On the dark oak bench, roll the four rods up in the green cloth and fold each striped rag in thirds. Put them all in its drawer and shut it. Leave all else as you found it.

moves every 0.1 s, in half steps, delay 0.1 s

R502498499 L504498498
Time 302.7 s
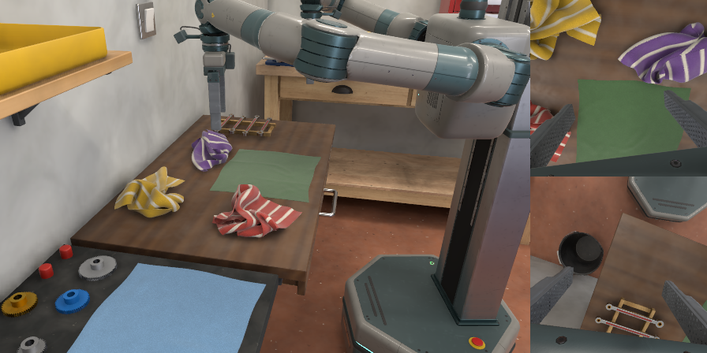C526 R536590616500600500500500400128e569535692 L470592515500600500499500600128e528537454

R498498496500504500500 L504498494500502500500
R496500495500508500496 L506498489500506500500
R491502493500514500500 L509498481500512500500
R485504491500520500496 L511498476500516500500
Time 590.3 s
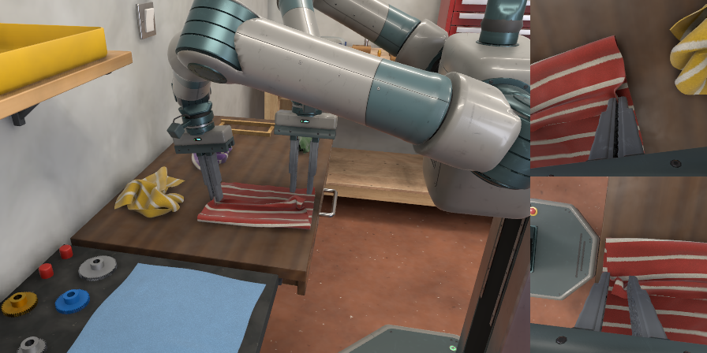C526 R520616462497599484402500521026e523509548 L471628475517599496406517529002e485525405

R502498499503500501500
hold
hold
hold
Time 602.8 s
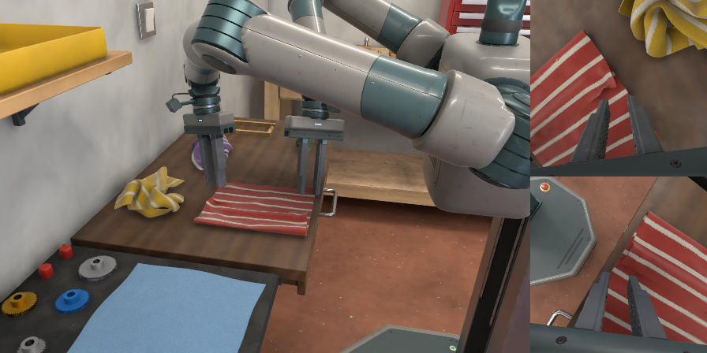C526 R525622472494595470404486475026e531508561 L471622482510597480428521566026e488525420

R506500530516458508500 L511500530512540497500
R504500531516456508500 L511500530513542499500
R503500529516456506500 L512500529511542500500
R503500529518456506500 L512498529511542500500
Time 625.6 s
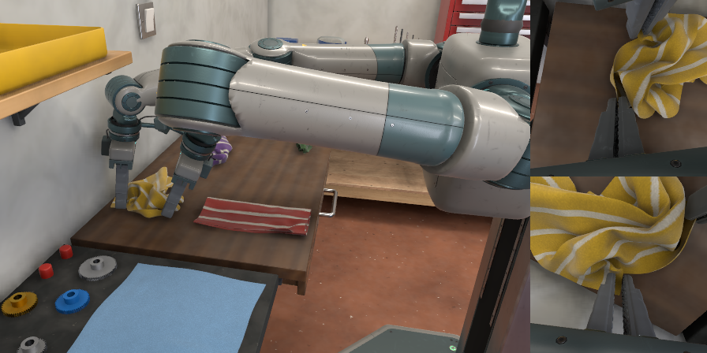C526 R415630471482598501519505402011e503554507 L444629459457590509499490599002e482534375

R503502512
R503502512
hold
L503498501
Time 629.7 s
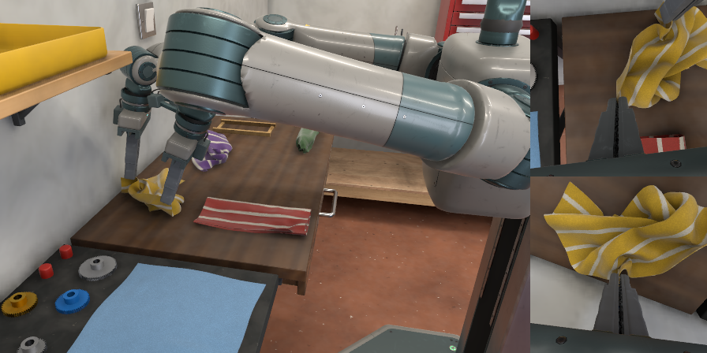C526 R420614482479598500502500400002e507540529 L447615452466594507518499598002e487523368

R526444530494524500500 L510444487488526492500
R527444528494526500500e515462531 L509446490489526494500
R529446527495528498500 L508446492491528493500
R531444526494530496500 L506446493491528493500
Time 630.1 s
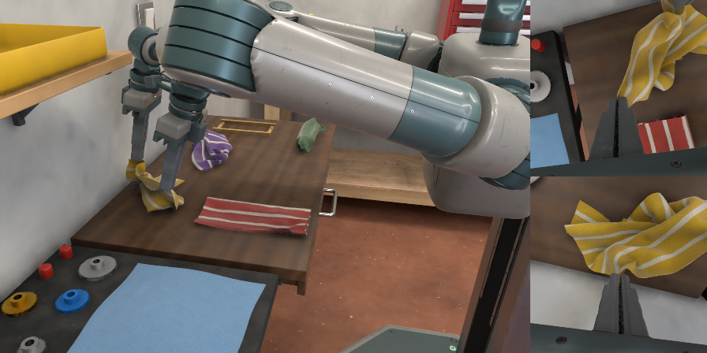C526 R424605487478598499488497401002e510533536 L448606450471596506533504594002e489518366

R533446527494534496500 L507444495491530493500
R534446525493536494500 L507446495489530494500
R534446525495538493500 L507446495489532494500
R536444524495538493500 L505444496489534494500e507480506
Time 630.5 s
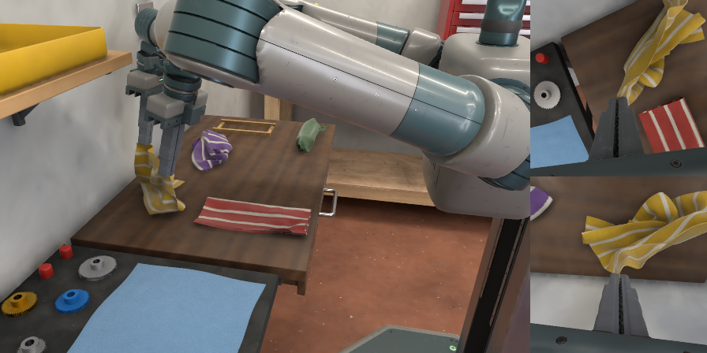C526 R428598491480598500472494404002e512528540 L449598449475597506547507588002e490516365

R537444521495540493500 L505444496491534493500
R537444521495542493500 L506444498491534495500
R538444519495542493500 L507444497491534495500
R537444515495542493500 L506444498491534495500
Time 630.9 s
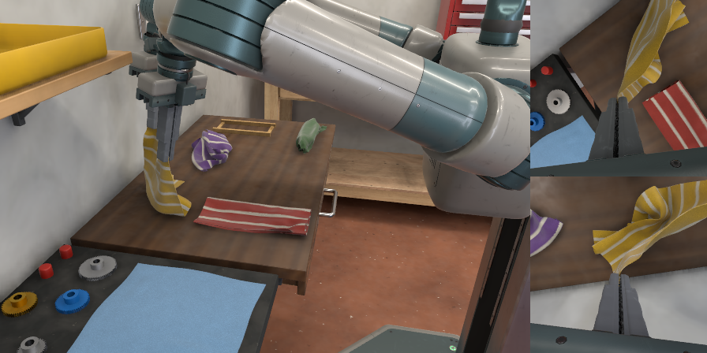C526 R434587495484599501448493415002e516521543 L449588448480598504565510575002e492512366

R537446515496542495500 L505444496491534495500
R534446514496540495500 L504446498491534495500
R533448512496538495500 L504448498493534494500
R532446508496538495500 L504448498493532494500e504486514
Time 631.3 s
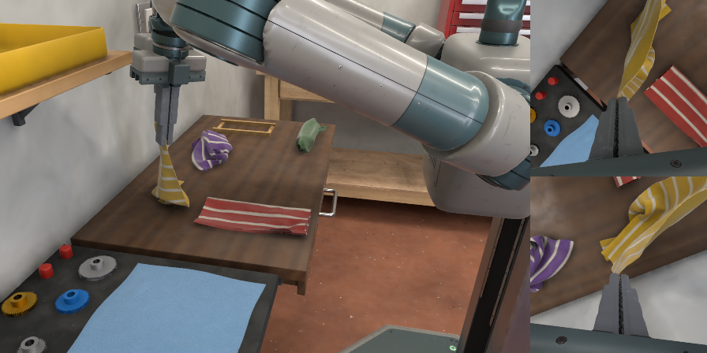C526 R440579498487599502429492430002e519515545 L450579448484599503579511561002e492510367

R530448505496538495500 L503448497493532494500
R529446503496536495500 L502446499494532496500
R529444503496536495500 L502444499494532496500
R529442501496538495500 L502444499494532496500
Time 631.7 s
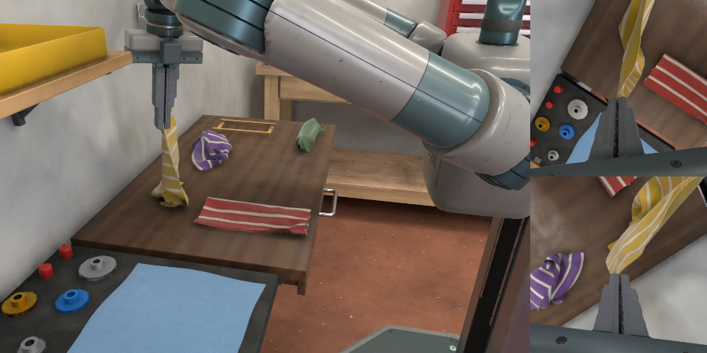C526 R444570499490600502416493447002e522510545 L450570447488599503589510544002e493507368

R530442500496540495500e514466487 L501442497495534493500
R530442500496540495500 L502442499495534493500
R530440500496538495500 L499442498495534493500
R530442500496538495500 L500442500496534495500
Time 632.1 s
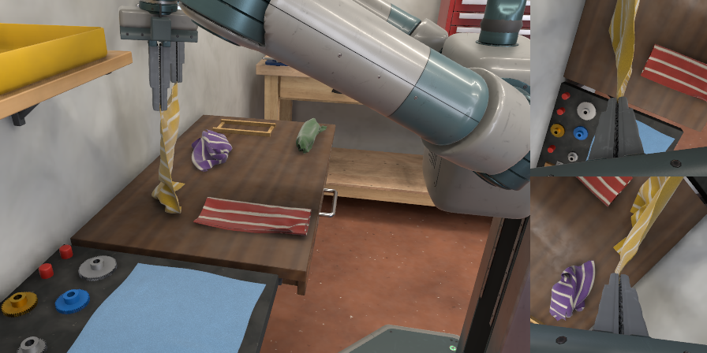C526 R449561499493600501406494467002e525504544 L450561447492600502596508526002e494505371

R530442500498538494500 L500442500496534495500e503484529
R529444501498538496500 L500444500496532495500
R528446499498536496500 L500444500496532495500
R526448500498534496500 L502448499498530494500
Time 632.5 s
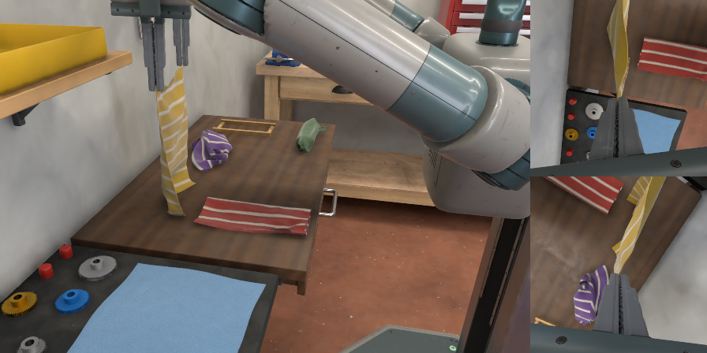C526 R453552499496600501401496489002e528499543 L449552447495600501600505507002e495502375

R525450498498532496500 L500452500498528496500
R523454499498530496500 L499456498498526496500
R522458500498528496500 L499458498498524496500
R520462500498524496500 L502462499498520496500
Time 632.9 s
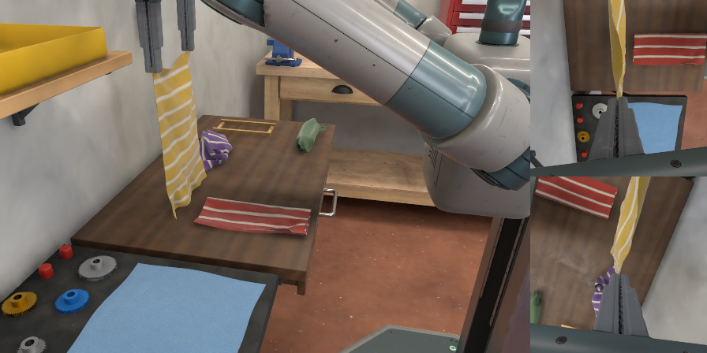C526 R457544499498600501400498505002e529495542 L449545447498600500600502492002e495501378

R517470499499520498500 L503468501499518498500
R515474500499516498500 L502474499499514498500
R511482500499512498500
hold
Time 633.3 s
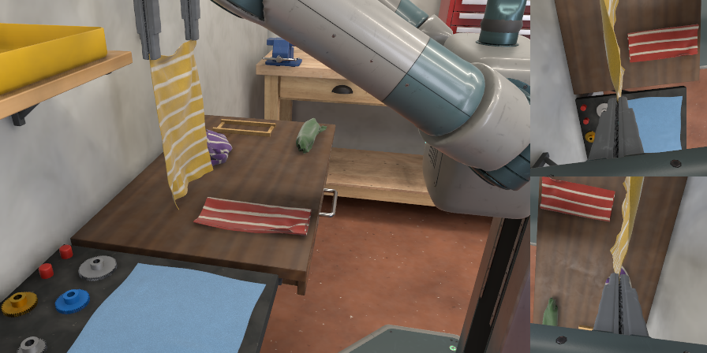C526 R459539499500600500402500518002e531493541 L448539447500600500598500481002e495500381

hold
hold
L503498501
hold
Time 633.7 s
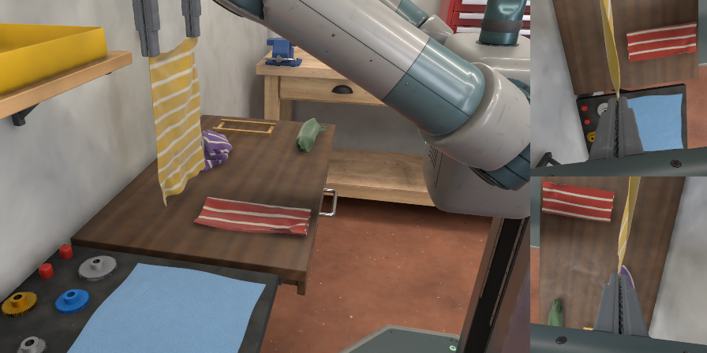C526 R460538499500600500402500520002e531492540 L448539447500600500598500480002e495500382

hold
R502500499
hold
hold
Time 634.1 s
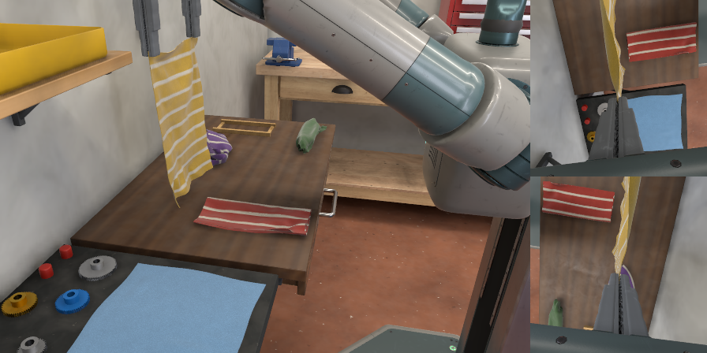C526 R460538499500600500402500520002e531492540 L448539447500600500598500480002e495500382

hold
hold
hold
hold
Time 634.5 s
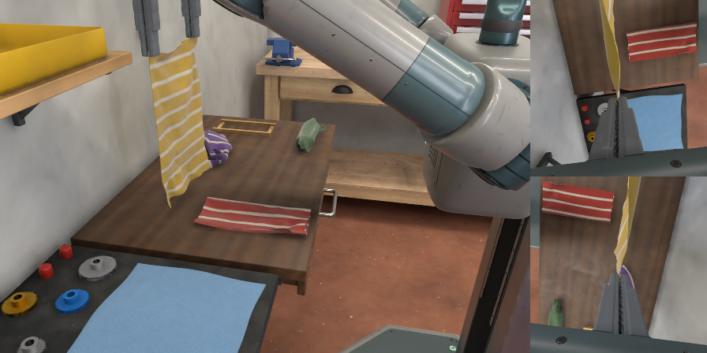C526 R459538498500600500402500520002e531493540 L448539447500600500598500480002e495500382

hold
hold
hold
hold
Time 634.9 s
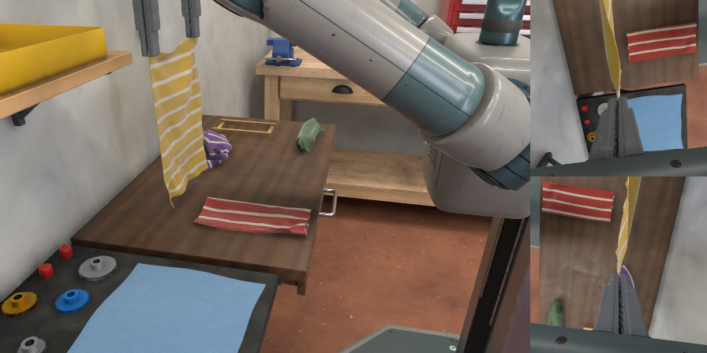C526 R459538498500600500402500520002e531493540 L448539447500600500598500480002e495500382

hold
hold
hold
hold
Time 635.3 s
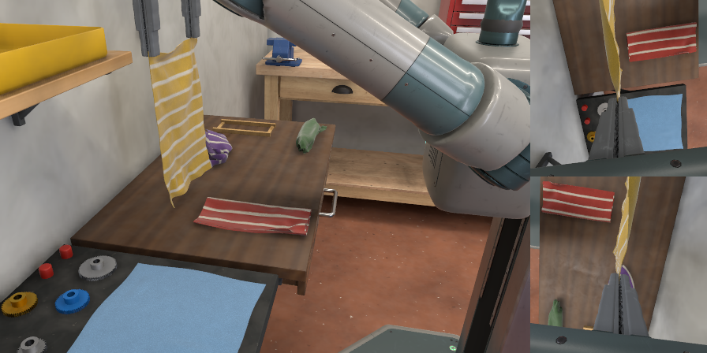C526 R459538498500600500402500520002e531493540 L448539447500600500598500480002e495500382

hold
hold
hold
hold
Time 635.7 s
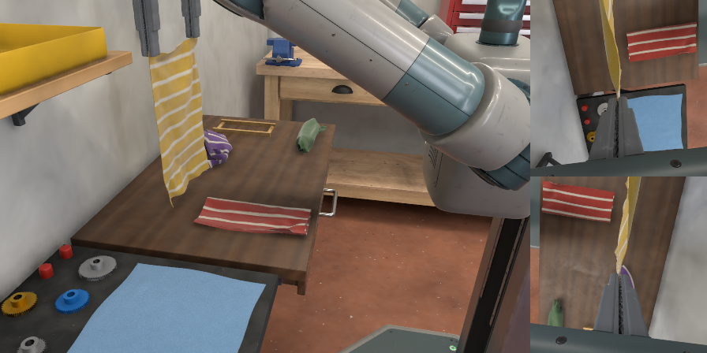C526 R459538498500600500402500520002e531493540 L448539447500600500598500480002e495500382

hold
hold
hold
hold
hold
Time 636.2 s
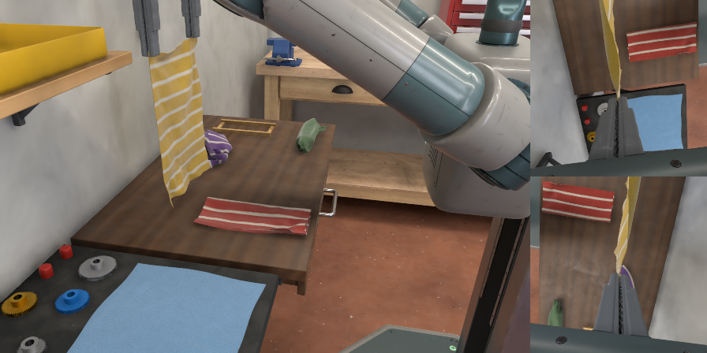C526 R459538498500600500402500520002e531493540 L448539447500600500598500480002e495500382

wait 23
B500497500
B498488500
B496474500
B494461500
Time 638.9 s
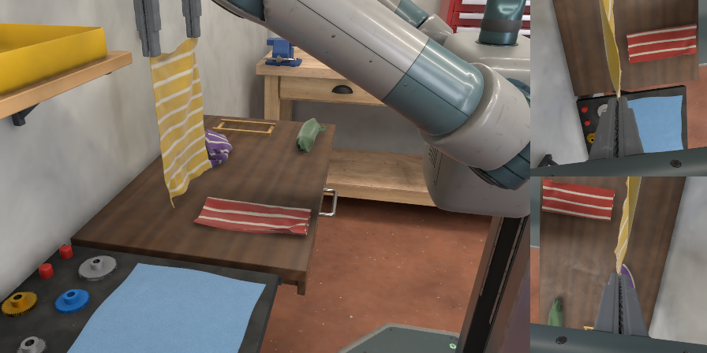C526 R460538500501600501402501520002e531493542 L449539449500600501598500480002e496500384

R508496514 L508494514498502501500 B492451500
B491444499
B491442499
B491445500
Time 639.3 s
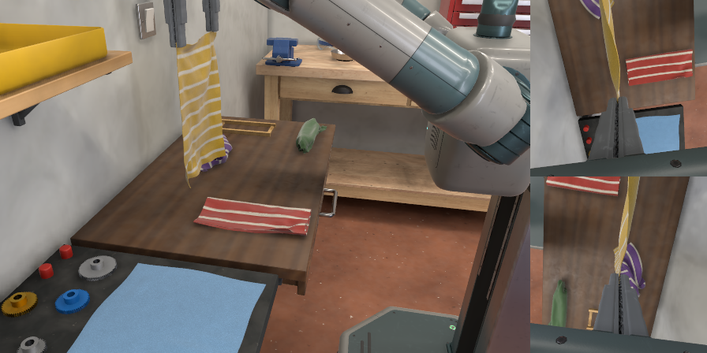C526 R470538527500600500402500521002e541492568 L459538475500600500598500479002e506500410

B492452500
B494461500
B496473500
B498488500
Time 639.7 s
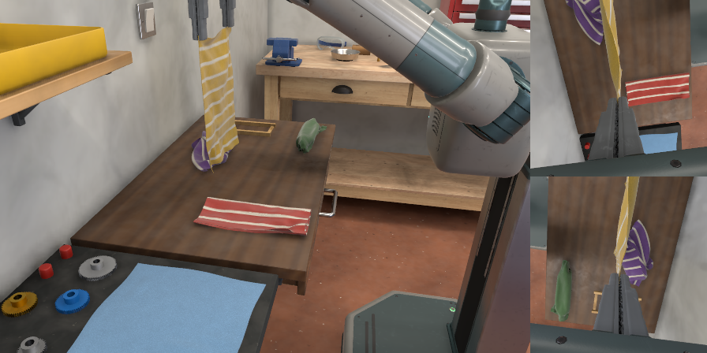C526 R476538543500600499402500521002e547493582 L465538491500600499598500479002e511500424

hold
hold
B500500500
hold
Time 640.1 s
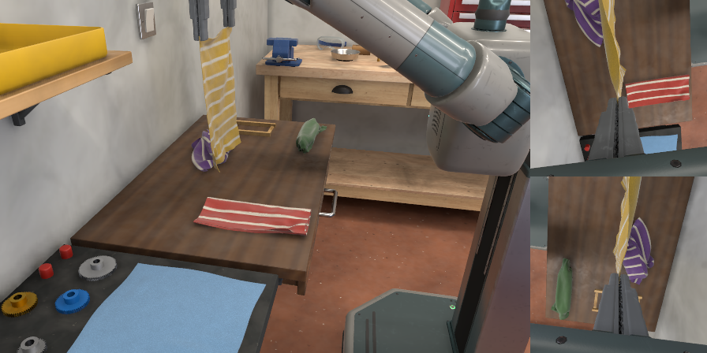C526 R476538542501600500402500520002e548493584 L465539490500600500598500479002e512500426

hold
R504498505
hold
hold
